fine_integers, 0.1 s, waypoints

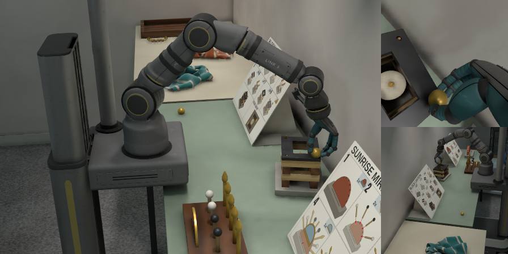R 537 -122 136, -35 -3 -94, 94 4 -35, 22, tips 12 22 104, 17 58 105, 3 55 104. Base. Camera 100 -1430 836, 6 91 -42, 100 -8 -3
53682,-12239,13650,-19897,-20829,3847,2177,1237,2206,10377,1730,5754,10507,344,5531,10387,0,0,0

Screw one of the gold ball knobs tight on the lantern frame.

53682,-12239,13650,-21412,-18966,3648,375,1565,5173,9179,1682,3560,9708,344,4731,10187,87,7,1
